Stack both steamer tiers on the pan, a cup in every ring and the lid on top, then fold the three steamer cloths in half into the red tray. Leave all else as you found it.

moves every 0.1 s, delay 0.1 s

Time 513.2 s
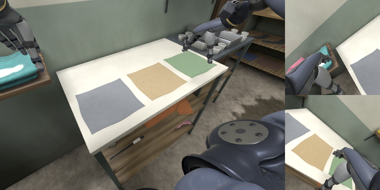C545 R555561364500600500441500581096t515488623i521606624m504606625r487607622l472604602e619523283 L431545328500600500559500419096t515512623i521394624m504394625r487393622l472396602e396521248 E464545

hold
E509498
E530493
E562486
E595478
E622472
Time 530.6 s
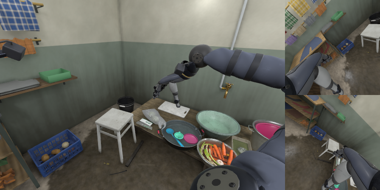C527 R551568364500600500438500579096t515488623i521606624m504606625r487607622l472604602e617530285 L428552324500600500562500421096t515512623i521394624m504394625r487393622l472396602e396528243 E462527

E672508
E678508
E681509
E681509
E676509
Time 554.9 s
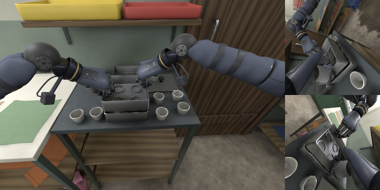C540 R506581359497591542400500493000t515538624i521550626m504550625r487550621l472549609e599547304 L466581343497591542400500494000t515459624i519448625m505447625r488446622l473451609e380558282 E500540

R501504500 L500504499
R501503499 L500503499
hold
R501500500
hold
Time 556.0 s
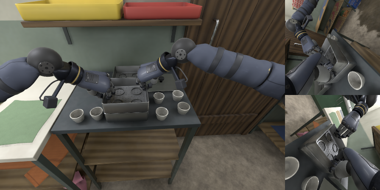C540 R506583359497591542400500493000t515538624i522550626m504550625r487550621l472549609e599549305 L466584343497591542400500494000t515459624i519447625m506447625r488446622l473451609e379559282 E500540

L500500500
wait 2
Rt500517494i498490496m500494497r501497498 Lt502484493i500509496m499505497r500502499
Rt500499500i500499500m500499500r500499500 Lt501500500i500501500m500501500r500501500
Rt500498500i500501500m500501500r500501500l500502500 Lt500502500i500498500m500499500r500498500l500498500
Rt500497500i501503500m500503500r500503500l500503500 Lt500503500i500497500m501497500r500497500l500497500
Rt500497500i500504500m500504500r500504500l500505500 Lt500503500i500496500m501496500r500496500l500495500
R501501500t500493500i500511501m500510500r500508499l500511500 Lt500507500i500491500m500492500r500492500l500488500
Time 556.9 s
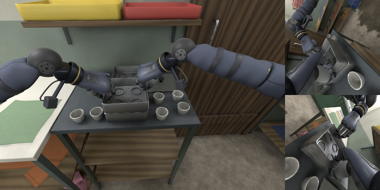C540 R506583360497591542400500493002t515535624i521551626m504553625r487553621l472551609e599549305 L466584343497591542400500494003t515462624i519445625m506444626r488444622l473449609e380559282 E500540

Rt500491500i500517500m500512500r500512500l500516500 Lt500509500i501490500m499490500r500492500l500483500
Rt500494500i500517499r500511500l500512500 Lt500508500r500492500l500487500
Rt500498500i500509499l500508500 Lm499496500
Ri500501499 Lm499499500l500498500
hold
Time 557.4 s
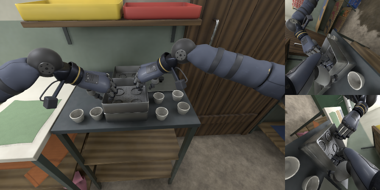C540 R506584360497591542400500493025t515528624i521569626m504565625r487566621l472567609e599549304 L466584343497591542400500493022t515472624i520434625m505434626r488434622l473432609e379559282 E500540

Ri500497500
hold
Ri500499500
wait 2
R500493498i500501500m500501500l500501500 L500493498
R500486497t500499500i500502500m500502500r500501500l500502500 L500486496t500501500i501499500m500499500r500499500l500499500
R500478496 L500478495
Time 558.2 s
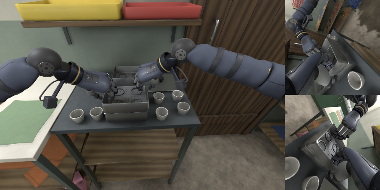C540 R506582359497591542400500493023t515528624i521566625m504566625r487566621l472568609e599547304 L465582343497591542400500493023t515472624i520434625m504434626r488433622l473432609e379558282 E500540

R501474495499501500500t500496500i500504500m500504500r500504500l500504500 L499474496500499499500t500504500i500496500m500496500r500496500l500496500
R506476496497505501500t500495500i500504500m500504500r500505500l500505500 L494477500498494498500t500505500i500495500m500495500r500495500l500495500
R511483499495510503500l500504500e507488493 L488483504496489497500t500504500i500497500m500497500r500497500l500496500e496490497
R514490501494514504500t500495500i500505500m500505500r500505500l500505500 L484489508494487495500t500505500i500495500m500495500r500495500l500495500e495494493
R514494501494515504500i500503500l500503500 L483494510494486494500i500497500m500497500r500497500e495498493
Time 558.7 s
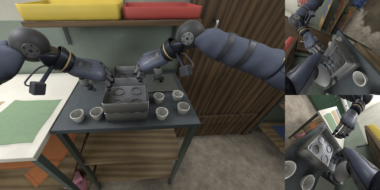C540 R509570357498593538400497504033t515523624i521571625m504571625r487572621l472574609e602541302 L462570343496592538402503482033t515477624i521429625m504429626r487429622l472427609e378554281 E500540

R514496501493515505500t500495500i500505500m500505500r500505500l500505500 L483497511494486495500t500506500i500495500m500494500r500495500l500495500
R514498501493514505500l500503500 L483498510494487495500t500503500m500497500l500497500
R513500502494513504500t500495500i500504500m500504500r500504500l501504500 L484499510494488496500t500505500i500496500m500496500r500496500l500496500
R511499502495512503500i500503500 L486499510495489496500i500497500
R510499501496510502500t500496500i500503500m500503500r500503500l500503500 L488500509496490497500t500504500i500497500m500497500r500497500l500497500
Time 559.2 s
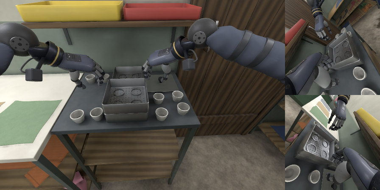C540 R516570358499596526405490531045t515517624i521577625m504577626r487578622l472580609e607541298 L453570348497597526410509458045t515483624i521423625m504423626r487423622l472421610e377555278 E500540

R508499501496508502500i500503500m500503500r500503500l500503500 L490500507497492497500i500497500m500497500r500497500l500497500
R506500500497506502500 L492499505498494498500
R505500500498504502500 L494500504498495499500
R503499500499502501500 L497500502499497499500
hold
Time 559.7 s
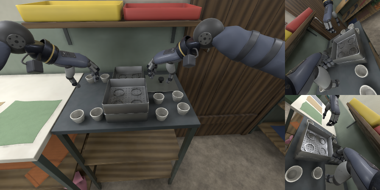C540 R520570358498598521410489543052t515514624i521580625m504581626r487581621l473583609e609541297 L448570351499598520416510446051t514486624i521420625m504420626r487419622l472417610e376555278 E500540

hold
hold
R500500500t500499500i499501500m500499499
Rt500493501i498508501m501489495r501494498l500498500
Rt500484501i496517501m501471479r501474487l502482498
Rt501479500i496521499m502465460r502462468l505463484
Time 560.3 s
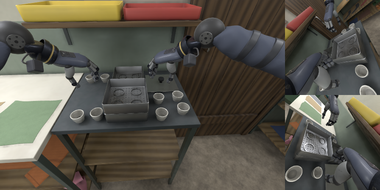C540 R520570358498598521410489543055t514510625i520585626m504574622r488578620l473582609e609541297 L448570351499598521416511446051t514486624i521420625m504420626r487419622l472417610e376555277 E500540

Rt501481498i496517497m502475457r502468453l506459462
R500500500m501490474r502483462l504475455
Rm500500488r501496480l502491469
Rm500500495
Rr500500495l501500495
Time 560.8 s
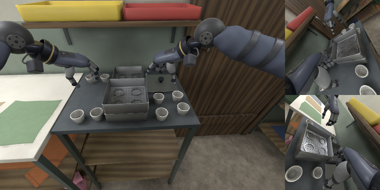C540 R520570358498598521410489543071t515488623i515605624m506544577r490539571l479538564e609541297 L448570351499598521416511446051t514486624i521420625m504420626r487419622l472417610e376555277 E500540

Rr500501496l500501497
Rr500501496l500501497
hold
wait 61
Lt501502500i500498500m500501499
Lt500508501i498491501m500514493r500507498l500502500
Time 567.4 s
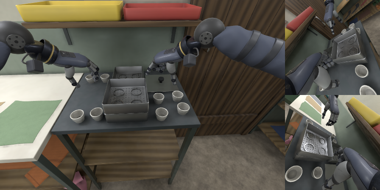C540 R520570358498598521410489543072t515488623i515606624m506543574r490540566l479539559e609541297 L448570351499598521416511446052t515486624i521420625m504420625r487419622l472417610e376555277 E500540

Lt500516501i496482501m501530477r501527485l503520497
Lt500521499i495482499m502534459r502537465l506540481
Lt501519498i496484497m501522461r502531452l506541459
Lm501508473r502515463l506521457
Lt500505499l502505470
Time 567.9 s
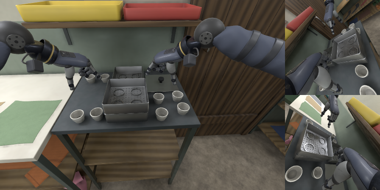C540 R520570358498598521410489543072t515488623i515606624m506543574r490540566l479539559e609541297 L448570351499598521416511446071t515512623i516396624m506456578r490460572l479461568e376555277 E500540

Lm500500494l500500489
Lm500500497r500500498l500500498
Lr500500498l500500498
Lr500500498l500500497
Lr500500498l500500498
Lr500500498l500500499
hold
Lr500499499
hold
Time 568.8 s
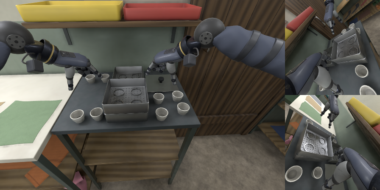C540 R520570358498598521410489543072t515488623i515606624m506543574r490540566l479539559e609541297 L448570351499598521416511446072t515512623i516394624m506456574r490460566l479461560e376555277 E500540

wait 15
R501500501499502500500t500503501i500497501 L499502505499497500500t500497501i499503501
R502501502498503500500i500491502 L498504509498494499500t501493502i500507502m500500499r500500499l500500499
R502501503497504500500t500504501 L498506513497490498500t500498501i500503501m501500500
R502501504496505501500t500508501i500492501 L498508517496488498500t500493501i500507501
R503502504495506501500t500512500i500495500 L498510521496487498500t500490500i500505500m500500501
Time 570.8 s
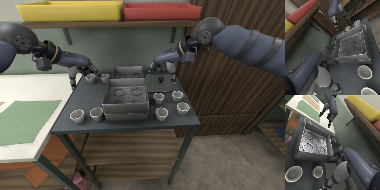C540 R521570359499599517413491549062t516493624i515596626m506543574r490540566l479539559e608540297 L447573357499599516425510435065t515508624i515400625m507456574r490460566l479461559e378555280 E500540

R503503504495506500500t500512500i500492500 L497511523496486498500t500489500i500509500l500500501
R502503504495505500500t499510500i499496500 L498512524496485498500i500510500e509497511
R501503503496505501500t499505500i499496500e497499501 L498512525496485498500t500495499i500504500
R501504503496505500500t500504500i500496500 L498511526496487498500t500497500i500504500
R501503503496505500500 L499512526497488499500t500496500i500503500
